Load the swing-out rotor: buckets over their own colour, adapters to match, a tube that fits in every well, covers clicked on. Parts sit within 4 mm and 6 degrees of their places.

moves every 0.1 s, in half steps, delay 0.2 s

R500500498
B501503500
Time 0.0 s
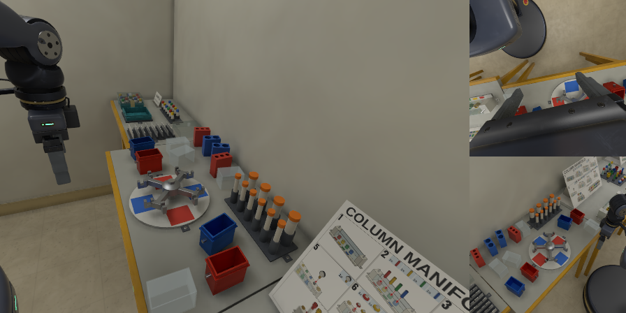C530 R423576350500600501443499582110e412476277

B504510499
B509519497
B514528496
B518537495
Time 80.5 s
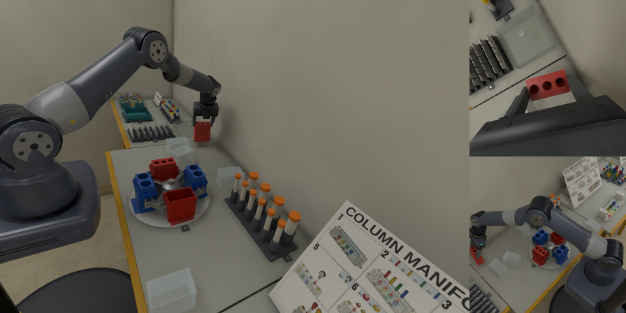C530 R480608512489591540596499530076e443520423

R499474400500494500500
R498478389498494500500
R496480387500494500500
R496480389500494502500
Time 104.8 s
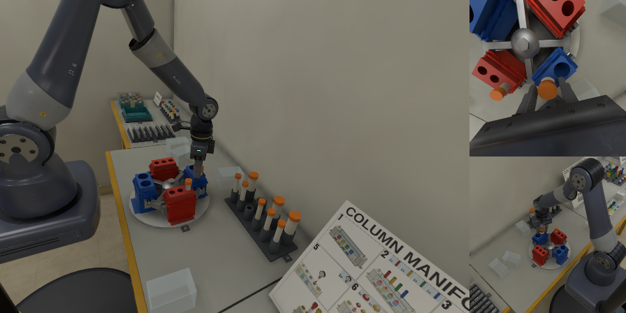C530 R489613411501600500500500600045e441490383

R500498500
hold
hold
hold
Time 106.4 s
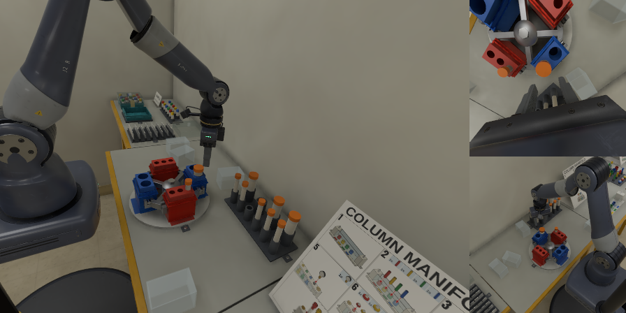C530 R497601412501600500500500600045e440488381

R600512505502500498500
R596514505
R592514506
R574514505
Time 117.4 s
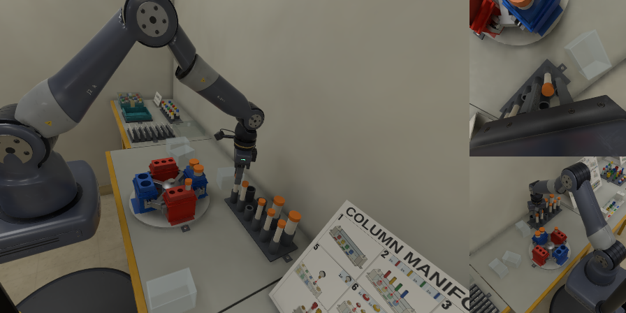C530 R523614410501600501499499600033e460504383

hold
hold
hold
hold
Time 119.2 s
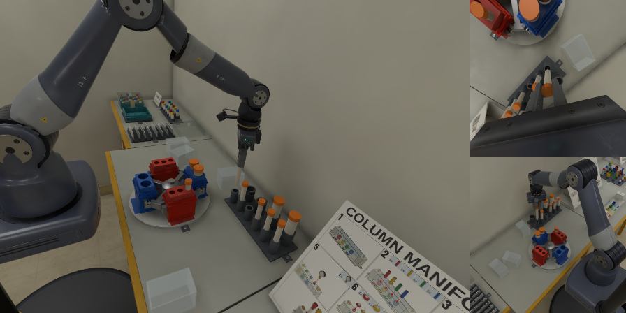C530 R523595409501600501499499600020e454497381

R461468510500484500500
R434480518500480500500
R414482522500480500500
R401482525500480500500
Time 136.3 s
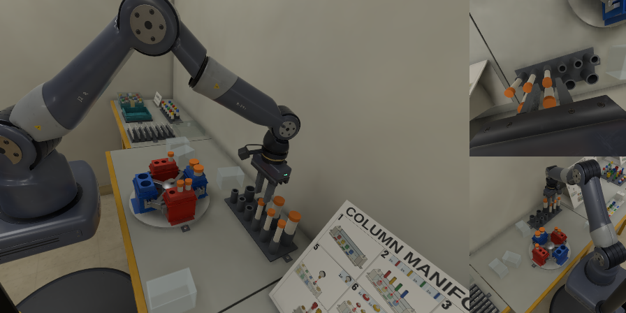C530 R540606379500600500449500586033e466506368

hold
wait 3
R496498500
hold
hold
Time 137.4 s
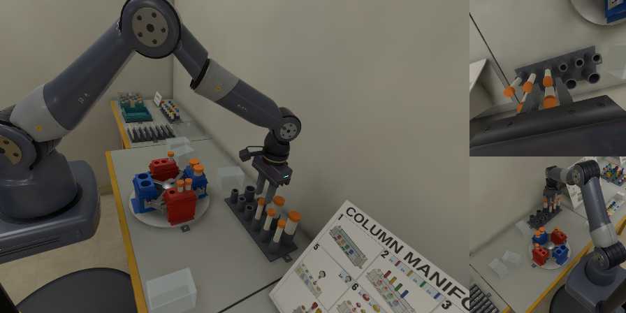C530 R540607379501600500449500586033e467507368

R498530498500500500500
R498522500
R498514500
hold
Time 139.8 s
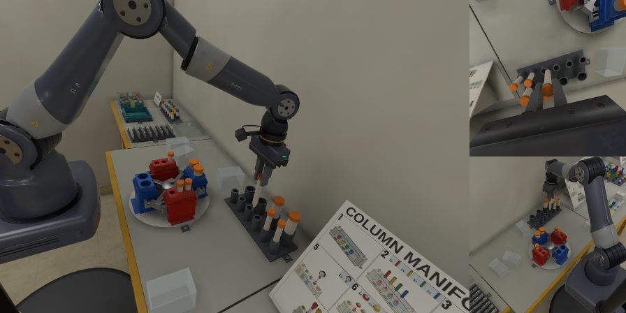C530 R532592384500600501450500586020e456497369

R405466548
R407468548
R405466548
R403466547
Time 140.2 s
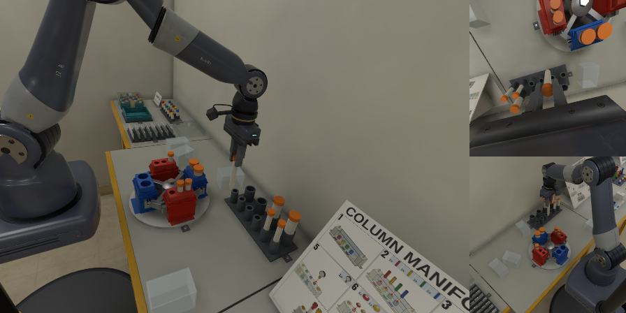C530 R512585394501600501450500586020e440486371

R405468548500500500500
R407470548
R405468550
R405470548
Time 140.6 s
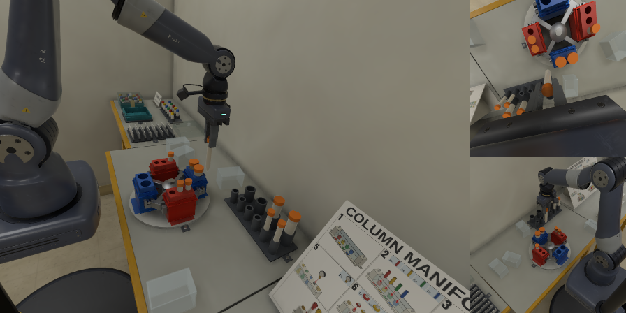C530 R491578405501600501450500586020e424480371

R405472548
R407474548
R409476548
R418484545
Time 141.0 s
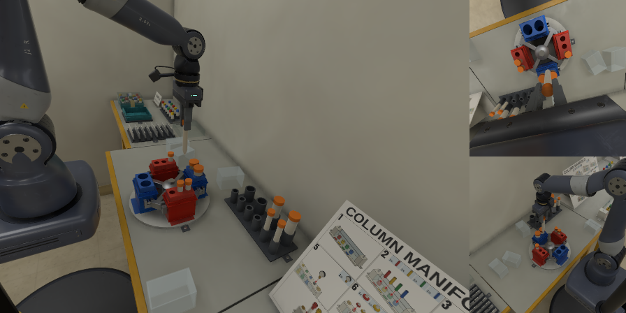C530 R470572416501600501450500586020e410477367

R432500536
R460532520
R487562507
R500570500
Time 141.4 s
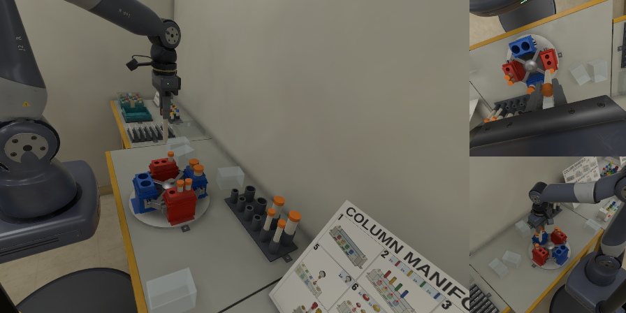C530 R456573423501600501450500586020e406476366

R502562498
R500544498
R500524498
R500508498
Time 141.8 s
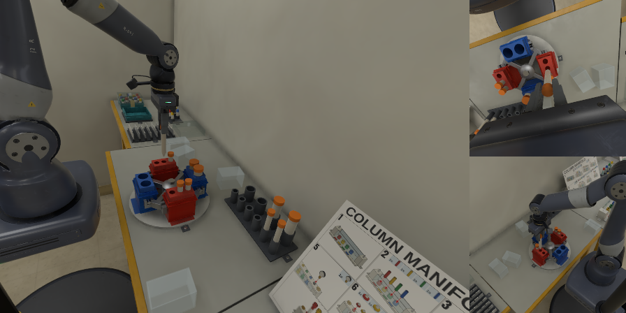C530 R456585423500600501450499586020e410477371

hold
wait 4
R502500498
hold
hold
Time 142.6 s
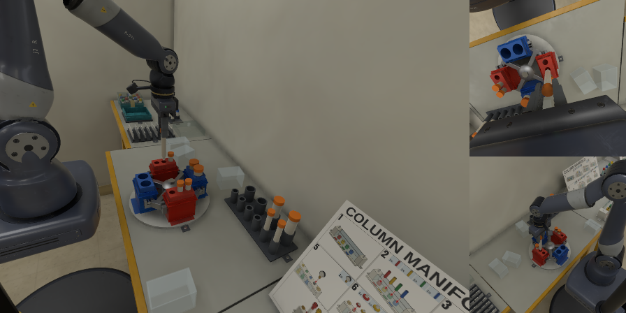C530 R456587423501600501450499586020e411477372

hold
R500502500
R500508500
R500512500
R500514498
R498522498
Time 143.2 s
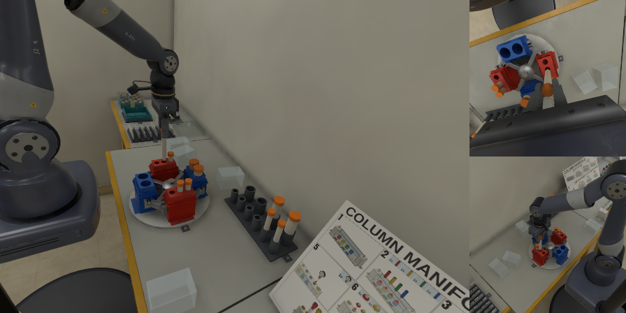C530 R456589424500600501450499586020e412478373

R498534498
R500552500
R500566498
R500566498
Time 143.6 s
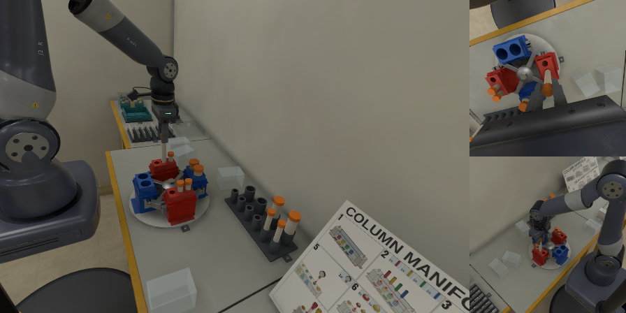C530 R456595424501600501450499586020e416479378

R500558498
R500542498
R500524498
R500512498
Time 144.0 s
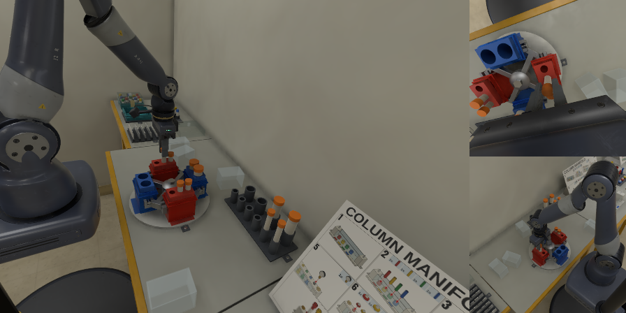C530 R456607424500600501450499586020e422482384

R500506498
hold
hold
R498500498500500500513
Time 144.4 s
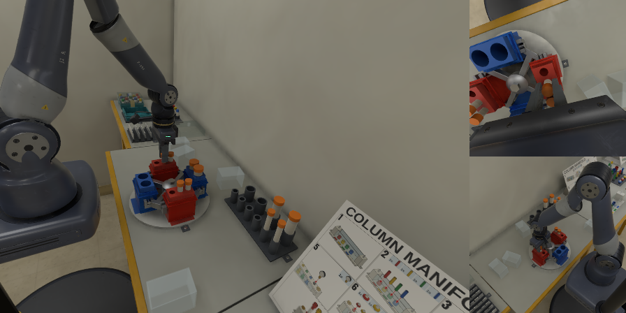C530 R456611424501600501450499586020e424484386

hold
hold
R500498500
hold
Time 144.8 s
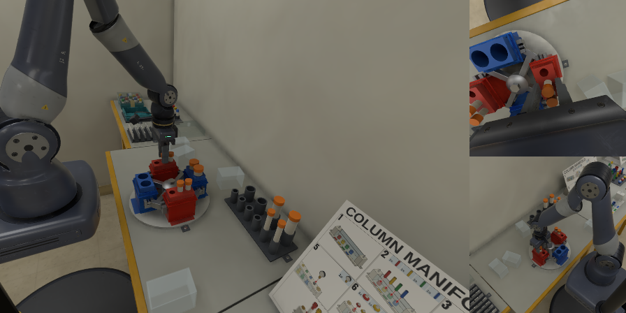C530 R456612424501600501450499586033e424484386

hold
hold
R500470498
R502444498
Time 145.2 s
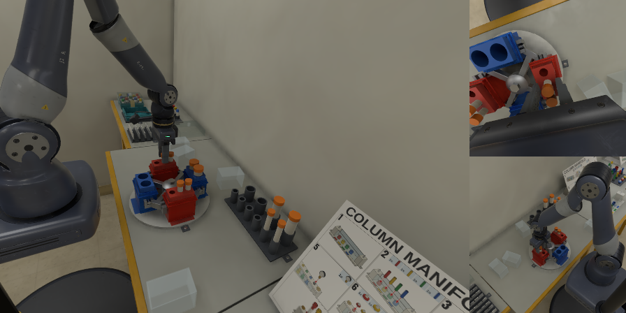C530 R456611424501600501450499586033e424484386

R509438495
R521452490500500500513
R552472479
R581490467
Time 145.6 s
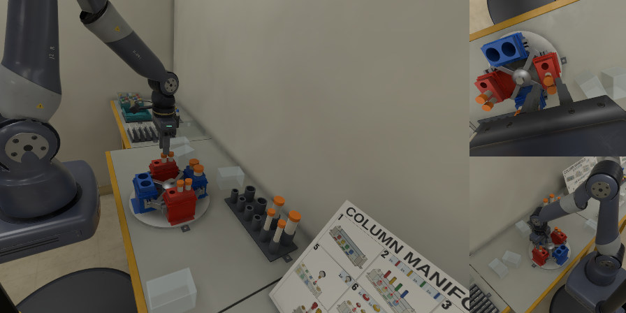C530 R457601423501600501450499586033e419481381

R598498459
R602502457
R602504457
R604506457
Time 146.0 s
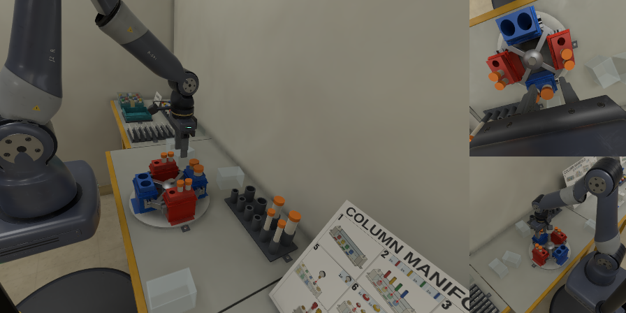C530 R478599415500600501450499586046e427482378

R602506457
R602508457
R602508457
R602508457
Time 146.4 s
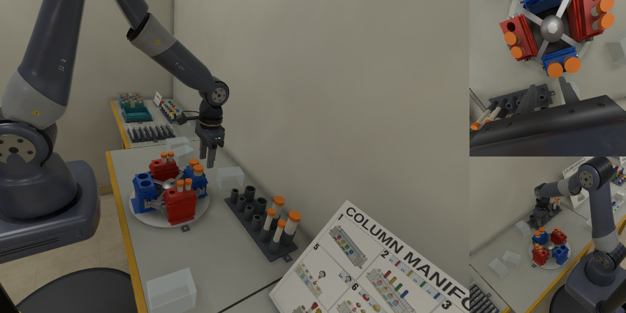C530 R500600406500600501450499586046e441488378

R604508457
R600508459
R602510459
R600510459
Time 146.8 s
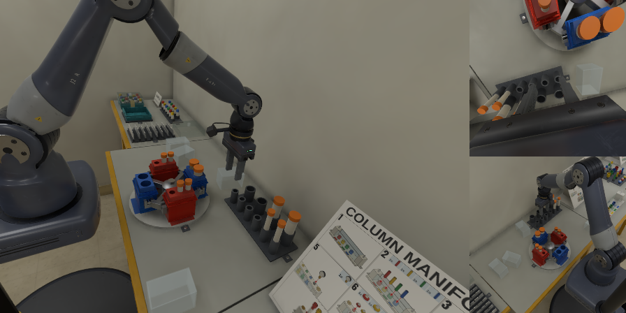C530 R523602397500600501449499586046e455497376

R600510459
R598512459
R584512466
R565510474
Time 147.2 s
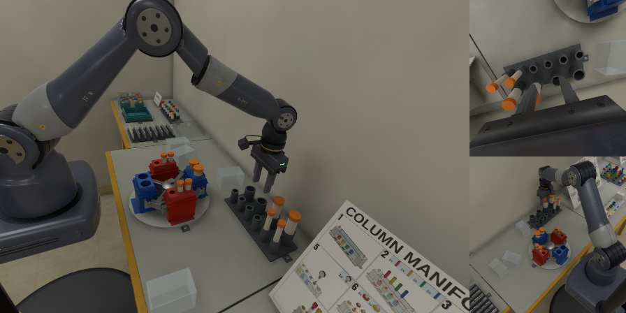C530 R542604389500600501449500586046e466506373

R538508483
R519508490
R506502497
hold
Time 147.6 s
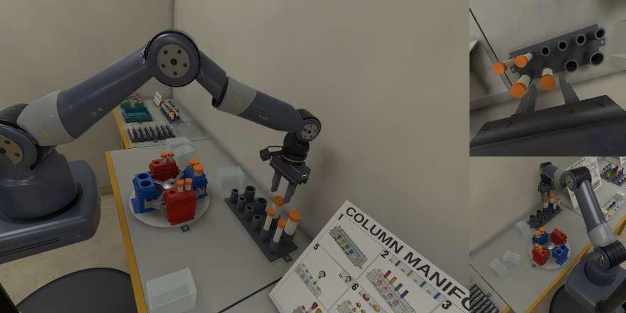C530 R554607384500600501450500586046e476519371

hold
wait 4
R496498500
hold
R498498500
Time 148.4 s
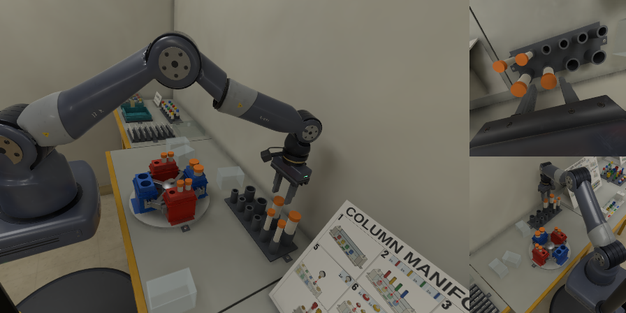C530 R555607384501600501450500586046e476519371

hold
R498502500
R498512500
R498522500
R498530500
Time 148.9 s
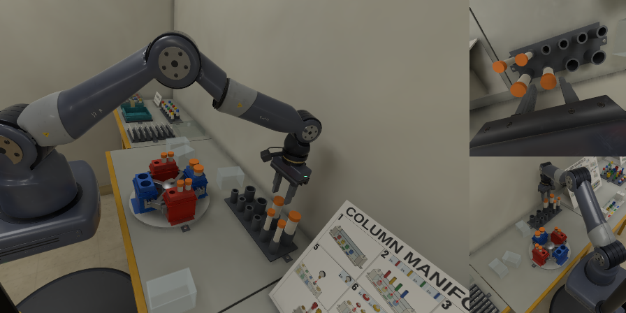C530 R555607384501600501450500586046e476519371

R498532500
R498524500
R498512500
hold
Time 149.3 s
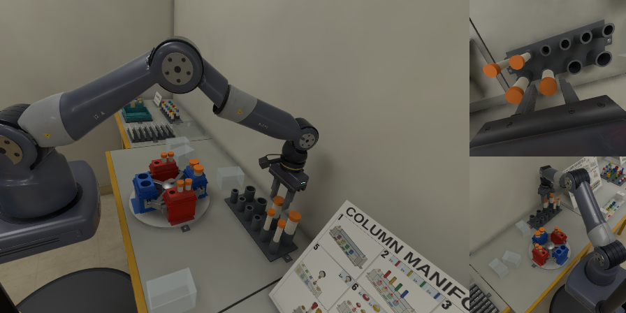C530 R555613384501600501450500586046e477522371

hold
R498498498500500500482
hold
hold
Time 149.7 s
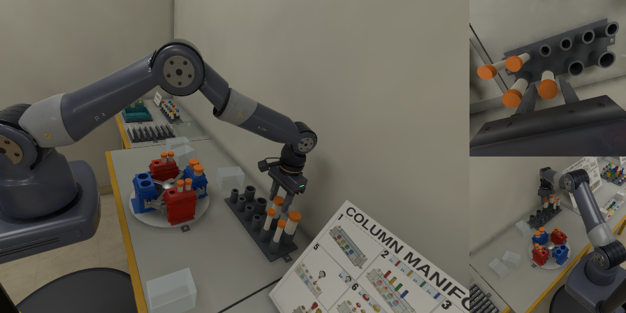C530 R555615384501600501450500586046e478522371

hold
hold
R498500500500500500494
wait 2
R498468500
R498436500
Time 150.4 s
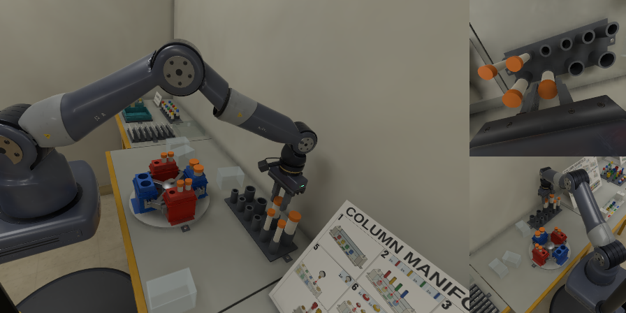C530 R555615384501600500450500586033e478523371

R500408500
R496404500
R480420500
R460448500
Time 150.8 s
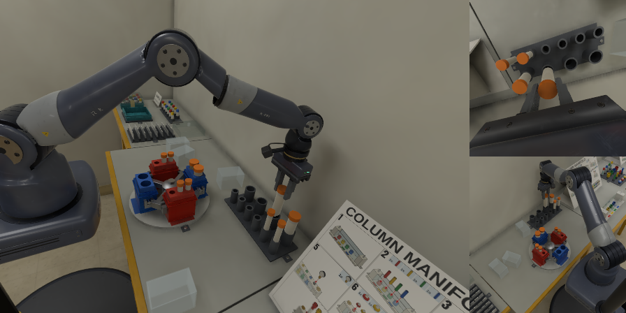C530 R554599384501600501450500586033e474516371

R427466503
R403472505
R387472506
R387474506
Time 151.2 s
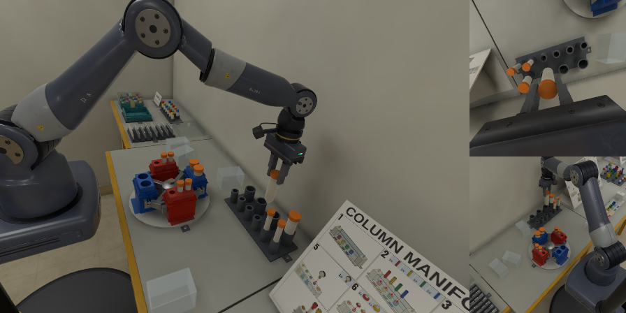C530 R543591385501600501450500586033e466507370

R387476506
R387476506
R389476506
R389478506
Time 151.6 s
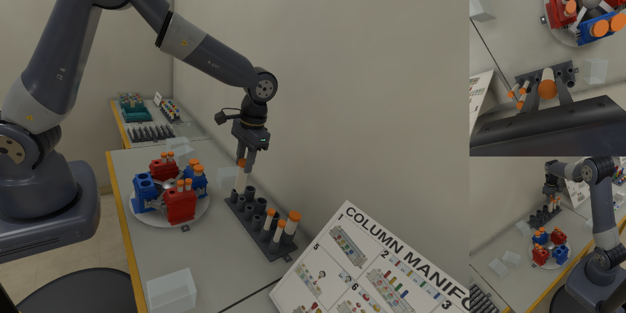C530 R516585387501600501450500586033e443487369

R389478506
R389478506
R387478506
R387478506
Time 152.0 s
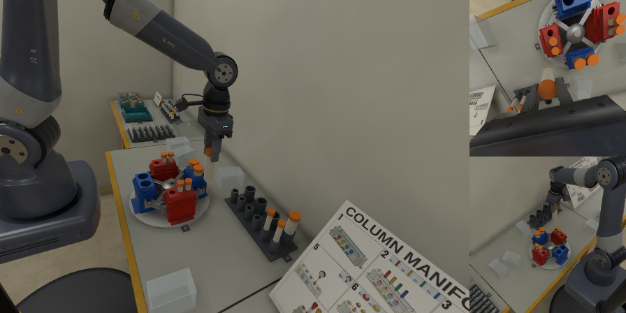C530 R493580388501600501450500586033e422479366

R387480506
R391484506
R391486506
R397492505500500500500
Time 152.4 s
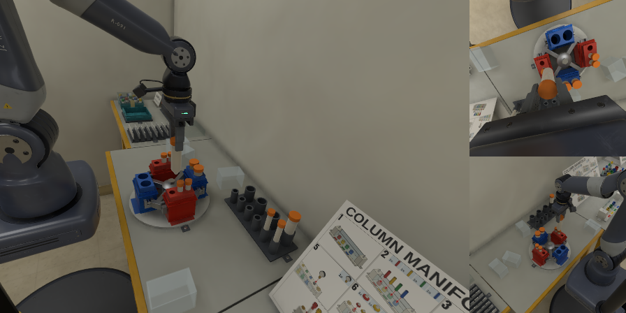C530 R471577389501600501450500586033e406476361

R427510503
R462530502
R486548501
R496556500
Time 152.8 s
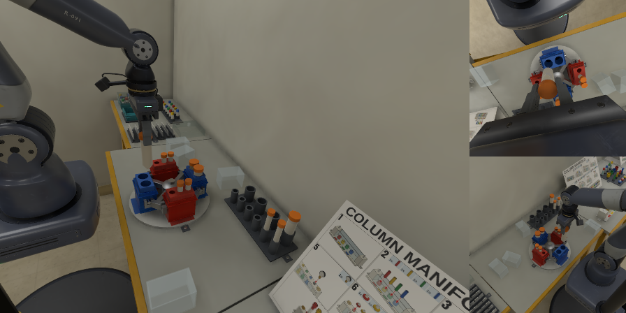C530 R452579390502600501450500586033e390476353

R500542500
R500526500
hold
hold
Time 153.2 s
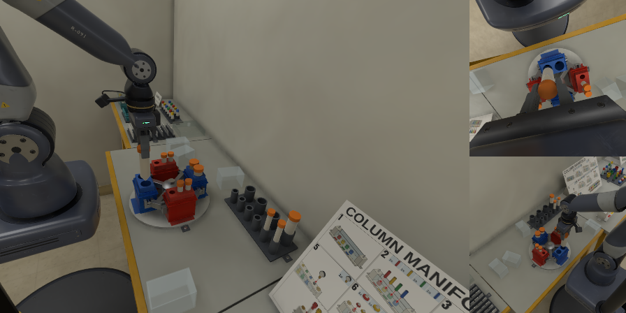C530 R451588390501600501450500586033e395476356

hold
hold
R502500498
R504500498
hold
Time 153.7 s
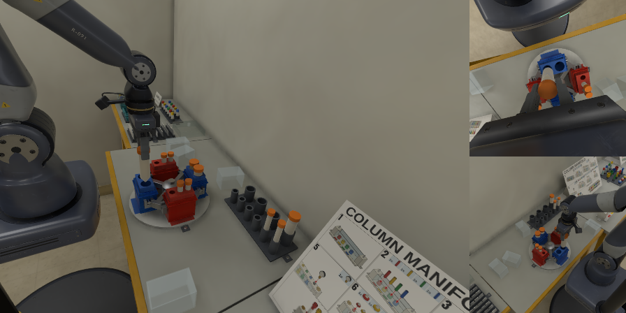C530 R451589390501600501450500586033e395476356

R502500500
hold
hold
R500504498498498500500
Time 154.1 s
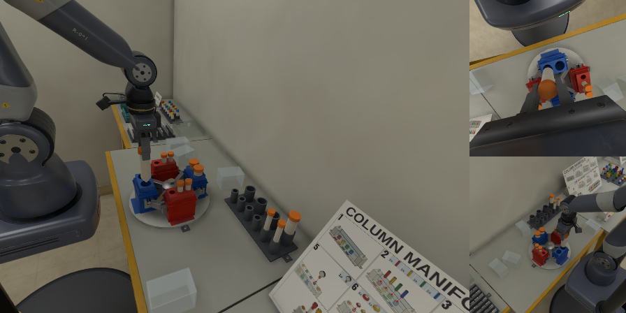C530 R452589390501600501450500586033e396476356

R500508498
R500510500
R500514500
R500522498
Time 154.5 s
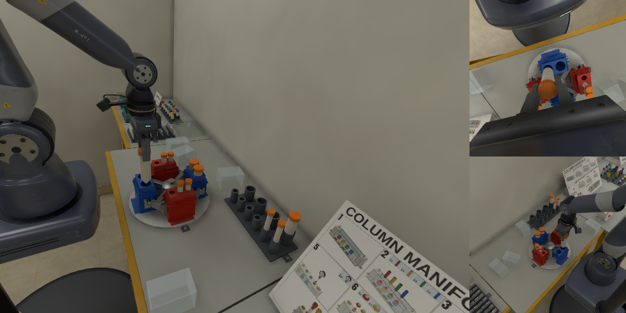C530 R452590390501600500449501586033e397476357

R500534498
R500552500
R500568500
R500568498
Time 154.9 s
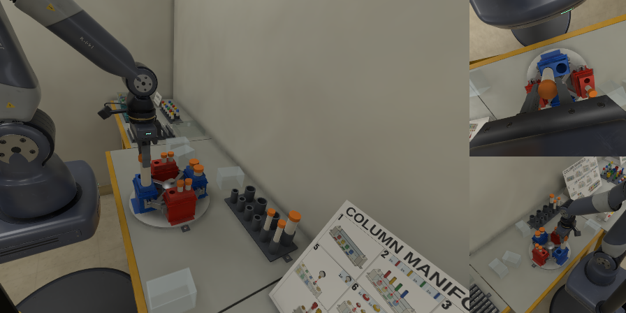C530 R452596390501600500449501586033e401476360

R498556498
R498540498
R500524500
R500512500
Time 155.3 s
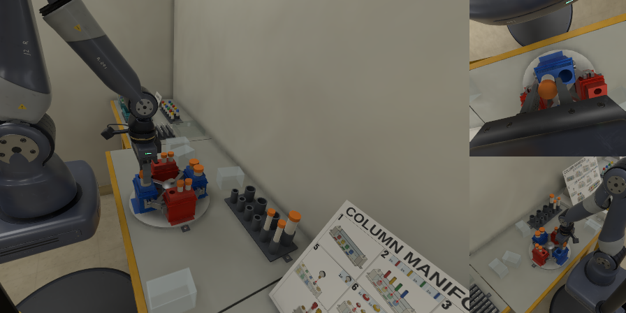C530 R452611390501600500449501586033e417478369

R500506500
R500502498
hold
hold
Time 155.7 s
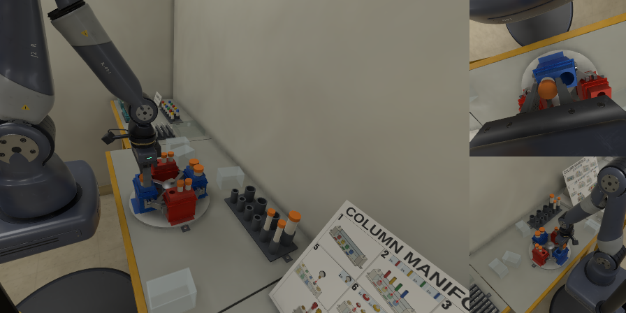C530 R452613390501600500449501586033e419479370

R500502500500500500512
hold
hold
hold
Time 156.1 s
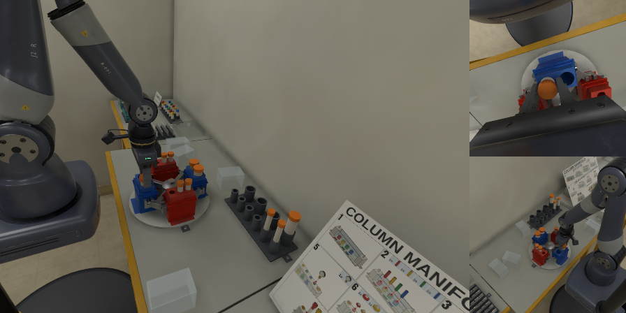C530 R452613390501600500449501586040e419479370

hold
hold
hold
hold
